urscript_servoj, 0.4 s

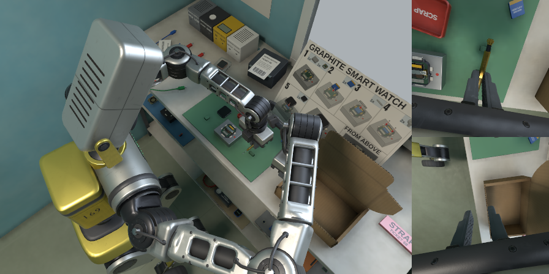R joints 127 54 -108 102 -67 98 122, 418 -258 244, 0 0 -100, 97 25 0, 26. L joints 90 -1 -95 71 -90 84 -101, 464 -75 64, 5 -2 -100, 12 -99 2, 8. Torso joints 303. Base. Camera 90 -458 1017, 22 45 -86, 85 -52 -5
servoj([2.2103, 0.9360, -1.8824, 1.7752, -1.1678, 1.7035, 2.1238]) # right
rq_move(195) # right
servoj([1.5750, -0.0223, -1.6599, 1.2373, -1.5762, 1.4577, -1.7638]) # left
rq_move(237) # left
set_torso([0.303])
set_base([0.000, 0.000, 0.0000])

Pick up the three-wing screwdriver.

servoj([1.6355, 0.1371, -1.6645, 1.5815, -1.7193, 1.3397, -1.7633]) # left
rq_move(255) # left
set_base([0.000, 0.000, -0.0001])
